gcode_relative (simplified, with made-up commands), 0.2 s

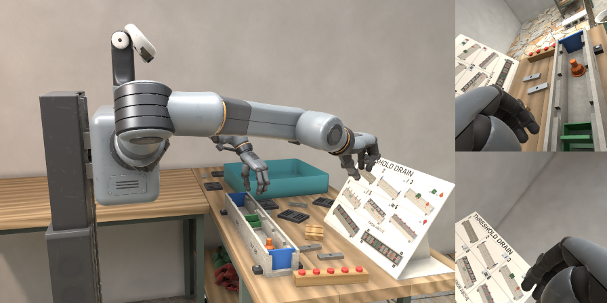R 589 -343 328, 45 21 -87, 79 36 50, 19, tips 17 29 124, 25 65 125, 6 64 124, -13 40 67. L 480 123 141, 1 -2 -100, -52 85 -3, 35, tips 17 -21 124, 26 -73 125, 6 -72 124, -13 -40 67. Base. Camera 56 -1111 565, 25 94 -21, 97 -25 0

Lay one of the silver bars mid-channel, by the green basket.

T1 G91 G1 X0.0 Y0.0 Z0.0 A0.0 B0.0 C0.0 S18.8
T2 G91 G1 X17.5 Y18.1 Z0.7 A0.2 B0.1 C15.6 S36.0
